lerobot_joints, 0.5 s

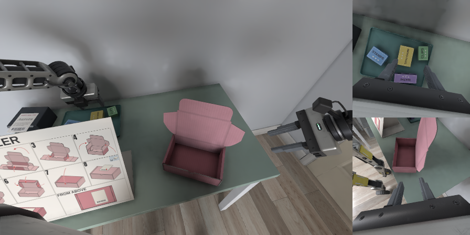R joints 41 66 -51 106 -75 64 -76, 406 -211 203, 5 64 -77, 98 12 17, 40. L joints 89 66 -120 86 -107 47 -124, 492 454 123, 31 15 -94, 43 -90 0, 68. Torso joints 482. Base. Head 12 50. Camera 115 16 591, 63 13 -77, 21 -98 0
{"right_j1.pos": 40.6, "right_j2.pos": 66.4, "right_j3.pos": -51.3, "right_j4.pos": 106.2, "right_j5.pos": -75.4, "right_j6.pos": 64.3, "right_j7.pos": -75.6, "right_grip.pos": 37, "left_j1.pos": 89.4, "left_j2.pos": 65.9, "left_j3.pos": -120.0, "left_j4.pos": 85.9, "left_j5.pos": -107.3, "left_j6.pos": 46.8, "left_j7.pos": -123.6, "left_grip.pos": 62, "t1.pos": 482.2, "forward.pos": 0.0, "left.pos": 0.0, "turn_left.pos": 0.0, "pan.pos": 12.0, "tilt.pos": 50.0}

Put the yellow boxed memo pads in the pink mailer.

{"right_j1.pos": 38.2, "right_j2.pos": 64.7, "right_j3.pos": -52.6, "right_j4.pos": 103.8, "right_j5.pos": -76.9, "right_j6.pos": 61.9, "right_j7.pos": -78.2, "right_grip.pos": 37, "left_j1.pos": 82.5, "left_j2.pos": 61.5, "left_j3.pos": -119.7, "left_j4.pos": 74.1, "left_j5.pos": -101.9, "left_j6.pos": 39.6, "left_j7.pos": -129.8, "left_grip.pos": 62, "t1.pos": 482.2, "forward.pos": -0.1, "left.pos": 0.0, "turn_left.pos": 0.0, "pan.pos": 12.1, "tilt.pos": 50.0}
